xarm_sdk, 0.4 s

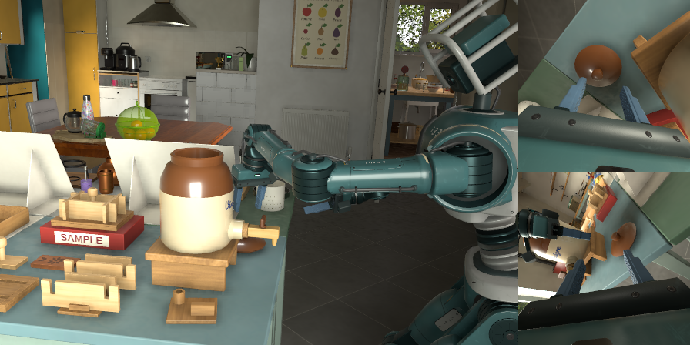R 443 -32 131, 85 47 -24, 17 -69 -71, 65. L 585 86 141, 18 -13 -98, 63 77 1, 58. Camera 99 1275 569, 35 -90 -25, -93 -37 4
right.set_servo_cartesian([442.6, -32.2, 131.5, -109.1, -41.6, -48.2])
right.set_gripper_position(499)
left.set_servo_cartesian([585.4, 85.8, 140.6, 179.4, 12.7, 140.5])
left.set_gripper_position(447)

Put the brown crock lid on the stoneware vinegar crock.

right.set_servo_cartesian([442.7, -32.3, 132.2, -109.0, -41.6, -48.2])
left.set_servo_cartesian([604.1, 67.1, 109.6, 180.2, 15.0, 144.0])
